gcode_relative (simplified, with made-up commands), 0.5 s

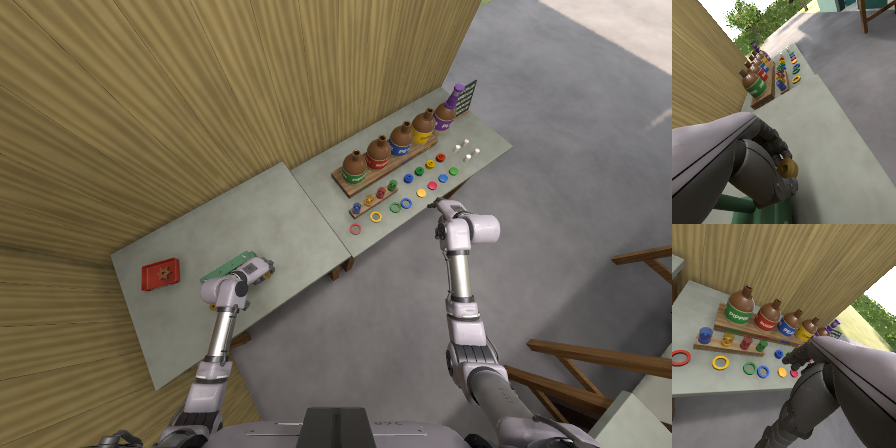R 514 -351 219, 0 0 -100, 100 0 0, 96, tips 15 -12 123, 26 105 124, 5 106 125, -16 106 122, -40 102 103. L 346 267 79, 1 0 -100, -78 63 0, 22, tips 15 -29 124, 22 -65 125, 5 -65 125, -12 -60 122, -31 -60 110. Base. Camera 216 0 954, 36 0 -93, 0 -100 0

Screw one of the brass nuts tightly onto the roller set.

T2 G91 G1 X15.9 Y18.6 Z83.3 A0.0 B0.0 C32.0 S6.8
